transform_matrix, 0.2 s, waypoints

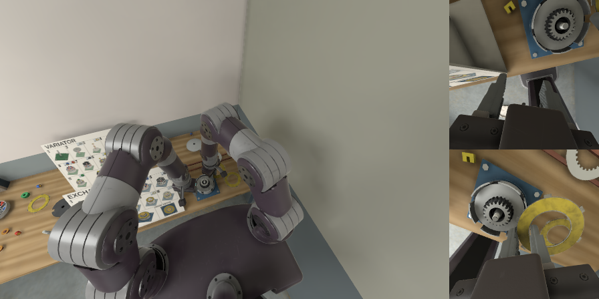R 392 -93 963, 0 -1 -100, 62 -79 1, 21. L 324 45 997, 0 -1 -100, -42 -91 0, 54. Base. Camera 10 -25 1755, 54 -20 -82, -34 -94 0
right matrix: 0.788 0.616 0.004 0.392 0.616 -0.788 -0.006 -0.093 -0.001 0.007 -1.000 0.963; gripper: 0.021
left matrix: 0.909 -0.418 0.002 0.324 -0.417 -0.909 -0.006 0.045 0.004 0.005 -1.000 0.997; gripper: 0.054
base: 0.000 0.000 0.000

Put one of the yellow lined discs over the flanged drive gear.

right matrix: 0.834 0.552 0.002 0.378 0.552 -0.834 -0.006 -0.047 -0.002 0.006 -1.000 0.969; gripper: 0.010
left matrix: 0.909 -0.418 -0.004 0.305 -0.418 -0.909 0.001 0.089 -0.004 0.001 -1.000 1.010
